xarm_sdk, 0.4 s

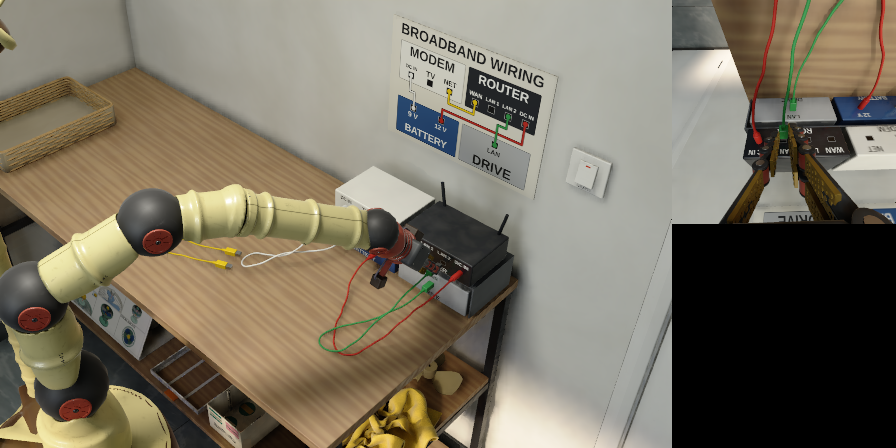R 785 -1 142, 62 24 -74, -36 93 0, 14. Camera 24 -1048 1277, 36 69 -62, 89 -45 0
arm.set_servo_cartesian([785.2, -1.0, 141.5, -179.7, 42.0, -158.6])
arm.set_gripper_position(89)

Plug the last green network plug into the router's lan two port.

arm.set_servo_cartesian([795.9, 2.0, 142.6, -179.6, 41.9, -158.4])
arm.set_gripper_position(0)
